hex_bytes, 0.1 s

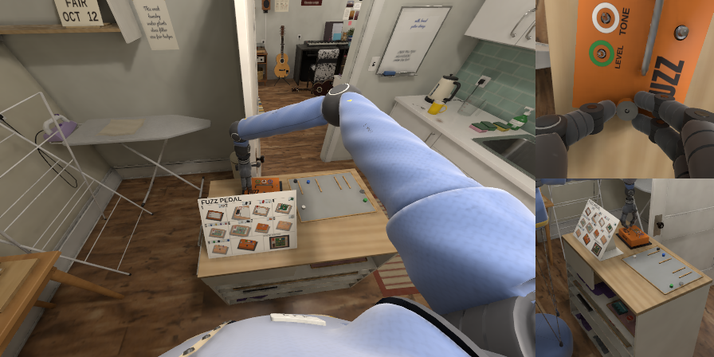R -123 787 693, 0 100 0, 12 0 -99, 20, tips 0 -22 175, 15 21 177, -15 20 177. Base. Camera 868, 0 73 68, 100 0 0

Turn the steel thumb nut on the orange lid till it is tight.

7F98017FD8007FE5A0F1680087B7CF8007A17E98007A67E8800800800
